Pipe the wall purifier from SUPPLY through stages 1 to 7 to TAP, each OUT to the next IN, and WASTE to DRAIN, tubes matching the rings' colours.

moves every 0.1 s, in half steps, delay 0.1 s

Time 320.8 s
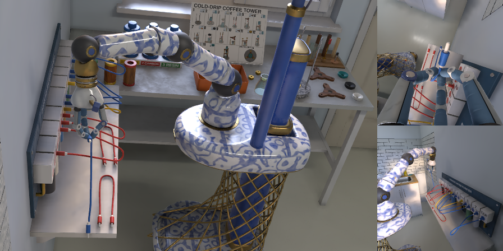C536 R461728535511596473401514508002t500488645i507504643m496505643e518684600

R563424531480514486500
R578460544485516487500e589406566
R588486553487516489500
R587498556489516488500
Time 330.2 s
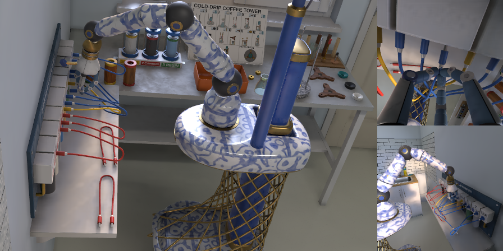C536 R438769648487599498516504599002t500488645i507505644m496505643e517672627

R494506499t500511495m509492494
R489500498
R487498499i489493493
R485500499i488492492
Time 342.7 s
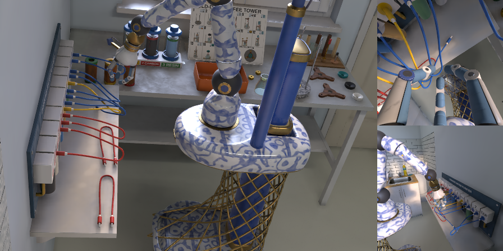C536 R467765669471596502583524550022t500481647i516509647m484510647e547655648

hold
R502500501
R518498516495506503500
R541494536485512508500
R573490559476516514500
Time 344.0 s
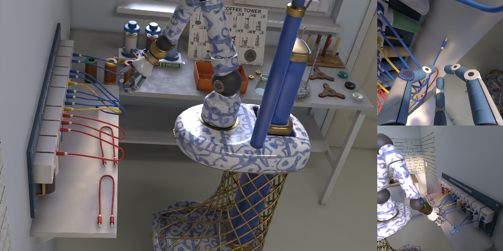C536 R473784682442579481578561512022t500481647i516509647m484510647e540661666

R442574481
R457552483
R471534488
R484518491
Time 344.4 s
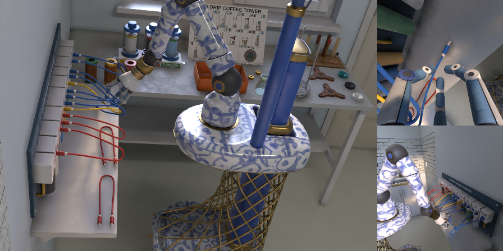C536 R462799679441578481578562511022t500481647i516509647m484510647e524672675

R491508496
hold
hold
R500500498
hold
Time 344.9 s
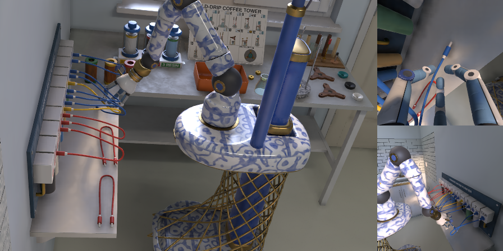C536 R460801678441578481578562512022t500481647i516509647m484510647e522675675

hold
R496508499
R491518496502500501500
R484524493504502501500
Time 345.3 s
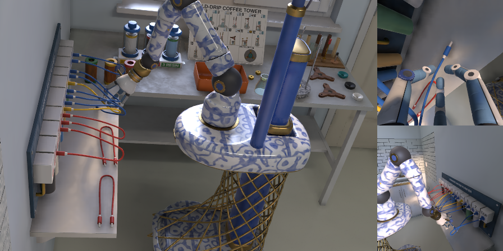C536 R460801678441578481578562512022t500481647i516509647m484510647e521675675

R484526491504502501500
R484524493
R487522495
R487516497
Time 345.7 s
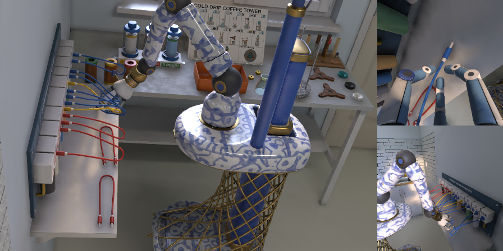C536 R457807676440578484577562513022t500481647i516509647m484510647e515680674

R489512496t500503500i498499500m502498500
R491508498t500505498i494497497m506496497
R496508499t500502500i498499500m502499500
R498504500t500505498i494496497m506497497
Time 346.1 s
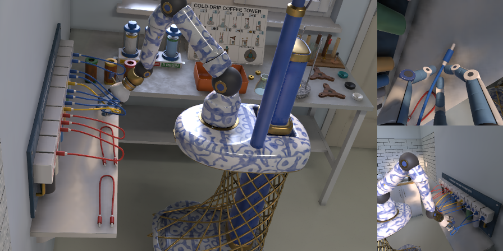C536 R454810676440578484577562513017t500483646i514508646m485508646e513682674

Rt500510496i488493494m511494494
Rt500499501i502501501m499501501
Rt500499502i502501502m497501503
Rt500500501i499499500m498500501
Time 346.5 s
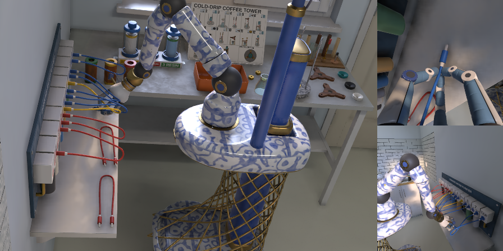C536 R454810676440578484577562513006t500488645i509506645m492505643e512683674

Rt500510495i488493493m510494494
Rt500517490i479488486m520488486
Rt500503501i502500502m500500503
Rt500501500i499498499m499501501
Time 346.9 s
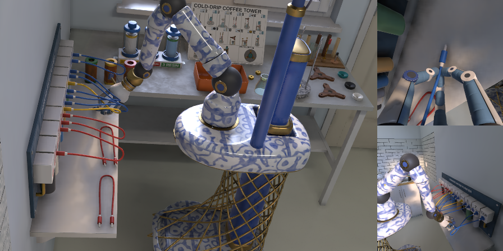C536 R454810676440578484577562513002t500490644i508505644m493504642e512683674

Rt500509495i490493493m508495495
Rt500519489i479486485m519488486
Ri479486485m519488487
hold
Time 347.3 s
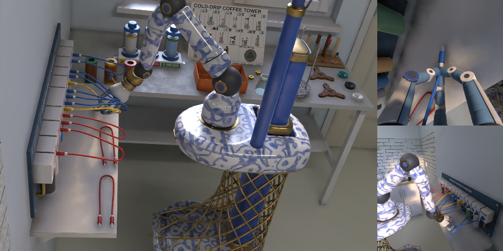C536 R454810676440578484577562513001t500491645i506505644m494504643e512683674

Rm517490488
hold
hold
R511486502
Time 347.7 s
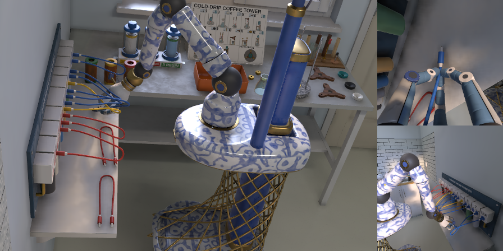C536 R454810676440578484577562513000t500491645i505505645m494503643e512683674

R522470505502500500500
R537452510504500499500
R548438511509498494500
R554430510519494485500
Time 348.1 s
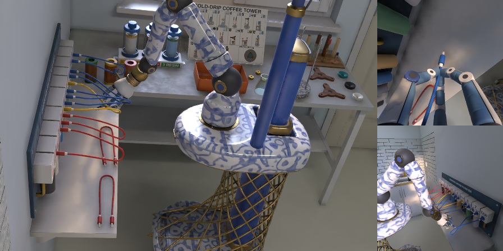C536 R460803677440579486578561514000t500491645i505505645m494503643e517677673

R551430509526492480500
R543440509526492480500
R537452508524492480500
R532458507522494480500
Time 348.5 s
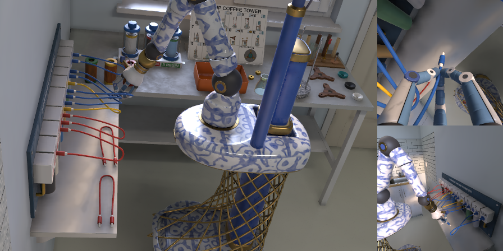C536 R470789680451587497584547528000t500491645i505505645m494503643e532663664

R532458507525494482500
R532456507525494484500
R532456507525494482500
R534456506524494480500e532486427
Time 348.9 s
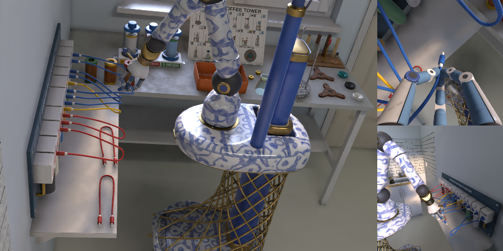C536 R477780682462592511587531539000t500491645i505505645m494503643e542657652

R535454508526494480500e541488445
R533452511527492482500
R520452514528486487500
R504456516529478491500
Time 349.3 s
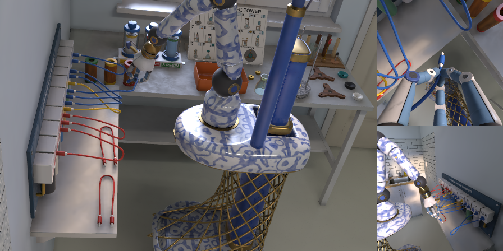C536 R485770683472593525586513549000t500491645i505505645m494503643e551654640

R477468518525470500500
R457478516519464510500
R452488513513468511500
R459494509509472510500
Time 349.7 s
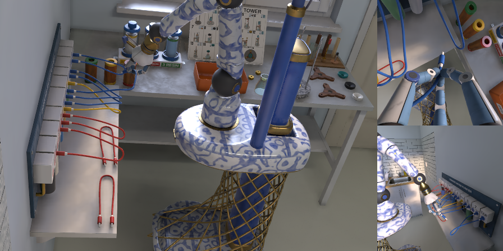C536 R479763687463587532573506568000t500491645i505505645m494503643e556653641

R465498508505476511500
R465498508505478511500
R467498508505480511500
R472498504504482509500
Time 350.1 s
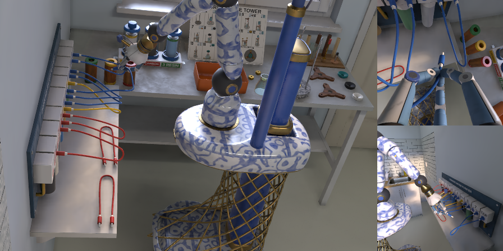C536 R470763689451583529560507580000t500491645i505505645m494503643e552653643

R477496505502484508500
R476496503502484508500
R476496503502484508500
R476496503504484507500
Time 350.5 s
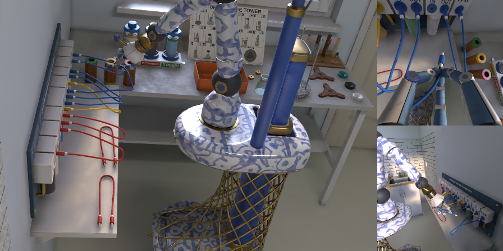C536 R465763690444579525550508586000t500491645i505505645m494503643e552654651

R468498505504480509500
R447500510506466515500
R430500516506456519500
R424498518507454521500
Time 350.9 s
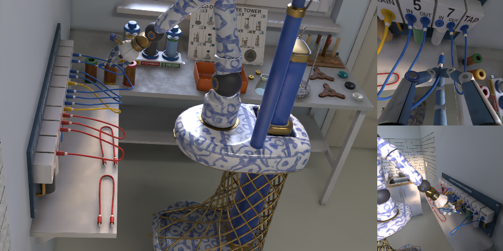C536 R456762692434573516531508595000t500491645i505505645m494503643e552656663

R429504514507456521500
R441516510506464519500
R452526507504472516500
R466532502502482510500e481552558
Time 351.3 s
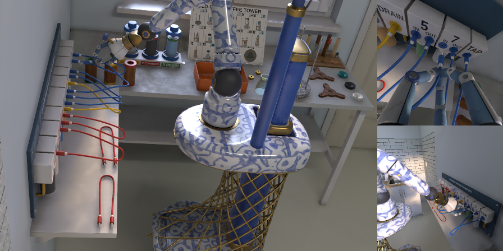C536 R442763694422563498502505600000t500491645i505505645m494503643e552668689

R477532499501488506500e479536534
R485524497501492504500e485524522
R491514498500496502500e491516514
R496508499500498500500e496508507
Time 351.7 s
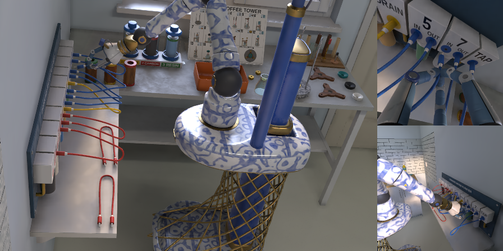C536 R437769694420559492493504600000t500491645i505505645m494503643e549677699

hold
hold
hold
R499502504487504505500
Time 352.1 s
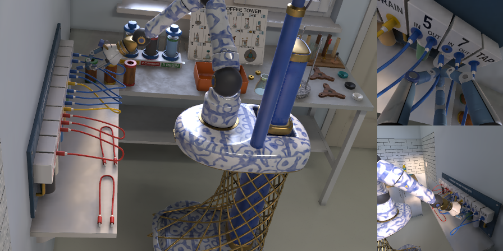C536 R436769693420560492493504600000t500491645i505505645m494503643e548678699

R497504507474508510500
R497506507468510514500
R496506501470508513500
R493504497481504508500
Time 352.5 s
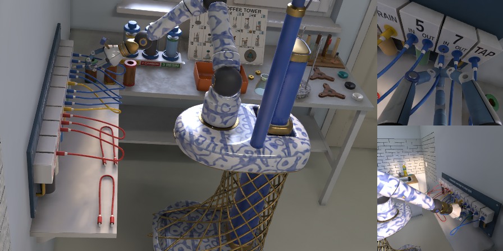C536 R436770694416552487498522598000t500491645i505505645m494503643e552686708

R492500500
R491500498
R491500498
R492500500
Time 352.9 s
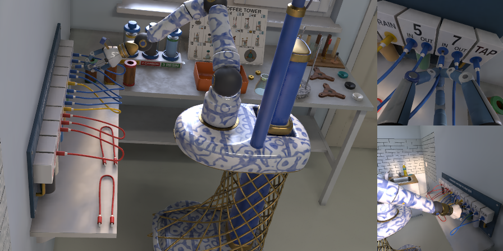C536 R434770694414549485498527596000t500491645i505505645m494503643e554691712

R492500500
R491500498
hold
hold
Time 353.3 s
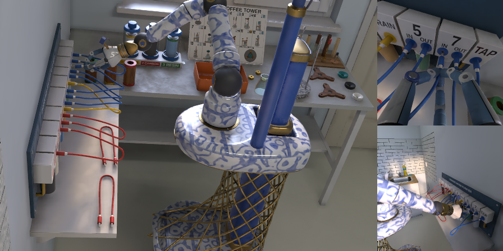C536 R434770694414549485498527596000t500491645i505505645m494503643e553692712

R498500500
R504500501
R506502499
R503502497
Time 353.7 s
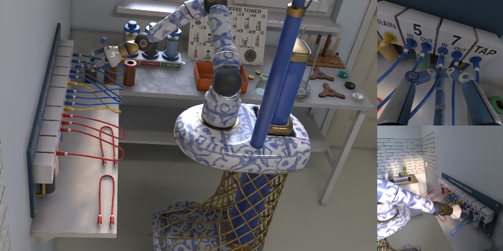C536 R435770694414549485498527596000t500491645i505505645m494503643e554691712

R500500498
R496500499
R494500499
R491500498
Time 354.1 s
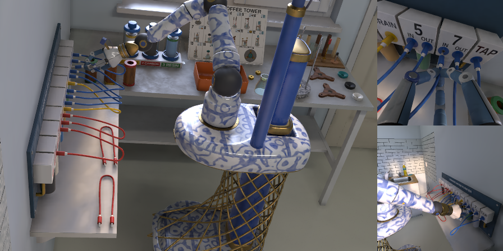C536 R435770694414549485498527596000t500491645i505505645m494503643e554691712

R491500498
R492500500
R492500500
hold
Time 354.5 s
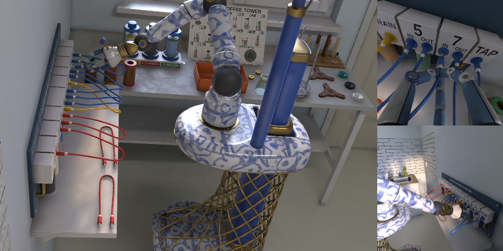C536 R434770694414549485498527596000t500491645i505505645m494503643e553691712

hold
R498500500
R504500501
R504498499
R504496499
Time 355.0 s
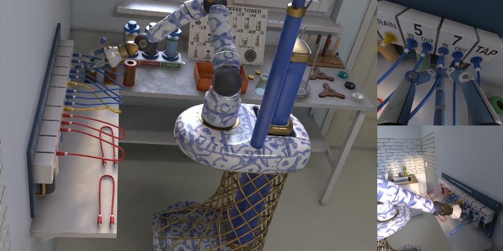C536 R435770694414549485498527596000t500491645i505505645m494503643e554691712

R501496498
R496498499
R492500500
R492500500
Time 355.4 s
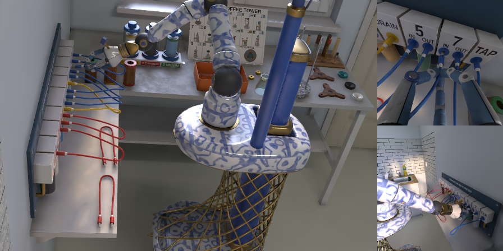C536 R435770693414549485498527596000t500491645i505505645m494503643e554691711

R491500498
R491500498
hold
hold
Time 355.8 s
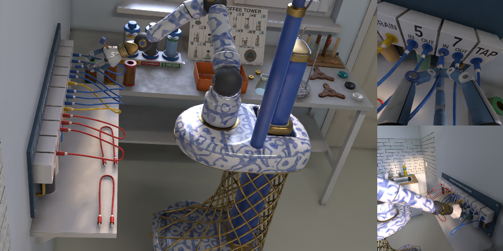C536 R434770693414549485498527596000t500491645i505505645m494503643e553691711

hold
R498500500
R504500501
R504500501
R502500501
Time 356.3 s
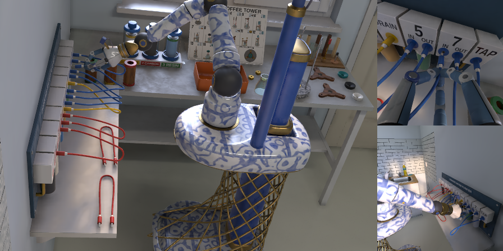C536 R435770694414549485498527596000t500491645i505505645m494503643e554691712

R500500502
R496500501
R494500499
R491500498
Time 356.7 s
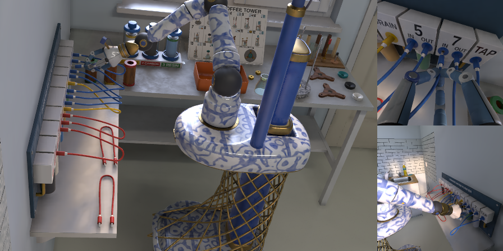C536 R435770694414549485498527596000t500491645i505505645m494503643e554691712

R492500500
R492500500
R492500500
hold
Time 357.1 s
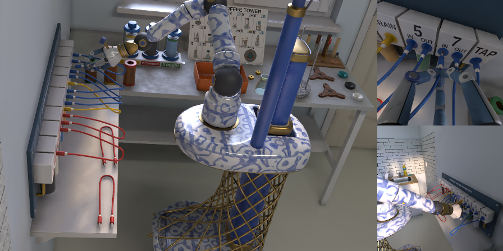C536 R434770694414549485498527596000t500491645i505505645m494503643e553691712

hold
R498500500
R502500500
R510502500500504500500
R518502500500506500500
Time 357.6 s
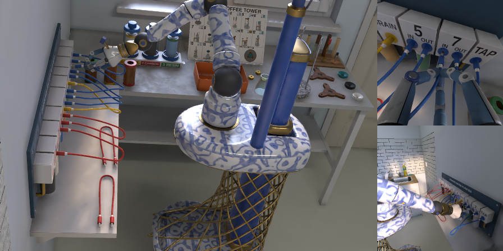C536 R434770694414549485498527596000t500491645i505505645m494503643e554691712

R522502499500506500500
R521502501500508500500
R515502501500508500500
R510502500
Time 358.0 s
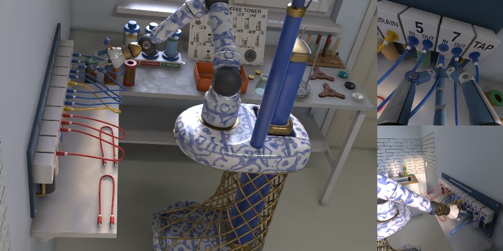C536 R438770694413549489503527596000t500491645i505505645m494503643e554686709

R506500501
hold
hold
hold
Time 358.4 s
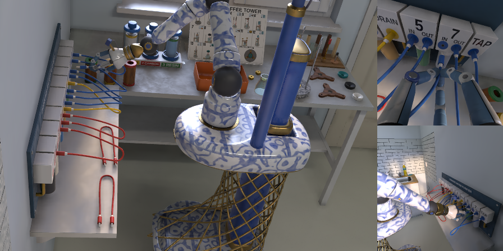C536 R440770694413549491505527596000t500491645i505505645m494503643e554685707

R494498499501500504500
R489496496504500509500
R487498495505500511500
R487498495505500511500
